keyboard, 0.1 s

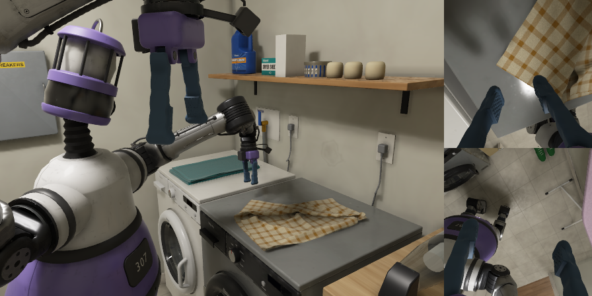R -53 73 392, 0 100 0, -26 0 -97, 100. L 101 477 1246, 4 99 -15, 43 -16 -89, 42. Camera 582, -1 26 96, 100 3 0

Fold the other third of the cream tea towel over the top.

L> d2 f2 w1 k1 q6 j3
